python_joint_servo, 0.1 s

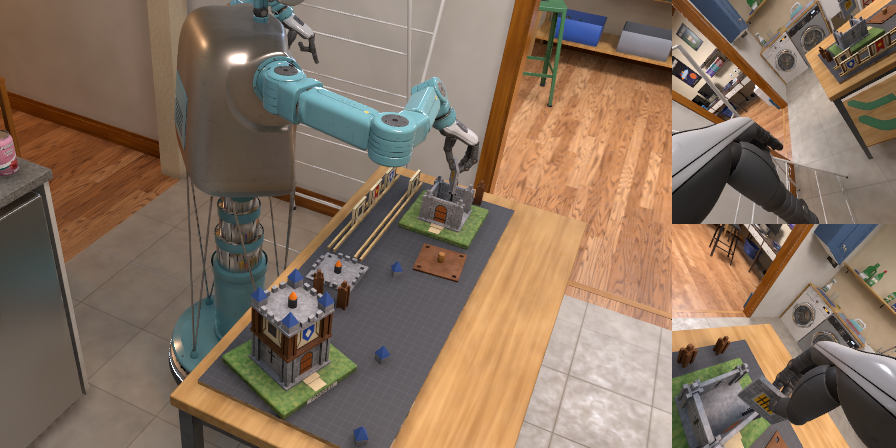R joints 95 64 -91 118 53 -81 80, 504 -313 208, 0 0 -100, 93 -37 -1, 4, tips 15 36 124, 24 55 125, 6 55 125. L joints -26 51 60 141 85 -91 -4, 288 392 234, 0 0 -100, -92 39 0, 64, tips 15 8 124, 15 -100 126, 6 -43 74. Torso joints 336. Base. Camera -339 -1626 1059, 30 76 -57, 94 -32 7
right.servo_j([1.650, 1.112, -1.582, 2.061, 0.917, -1.406, 1.389])
right.gripper.move(0.004)
right.move_thumb(0.015, 0.036, 0.124)
right.move_index(0.024, 0.055, 0.125)
right.move_middle(0.006, 0.055, 0.125)
left.servo_j([-0.461, 0.885, 1.054, 2.457, 1.489, -1.580, -0.062])
left.gripper.move(0.064)
left.move_thumb(0.015, 0.008, 0.124)
left.move_index(0.015, -0.100, 0.126)
left.move_middle(0.006, -0.043, 0.074)
torso.move(0.336)
base.move(0.000, 0.000, 0.000)

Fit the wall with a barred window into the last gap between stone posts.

right.servo_j([1.660, 0.960, -1.595, 1.905, 0.906, -1.559, 1.597])
right.gripper.move(0.000)
right.move_thumb(0.016, 0.045, 0.120)
right.move_index(0.023, 0.050, 0.123)
right.move_middle(0.006, 0.051, 0.123)
left.servo_j([-0.462, 0.883, 1.053, 2.456, 1.487, -1.579, -0.064])
left.move_thumb(0.015, 0.007, 0.124)
left.move_index(0.015, -0.101, 0.126)
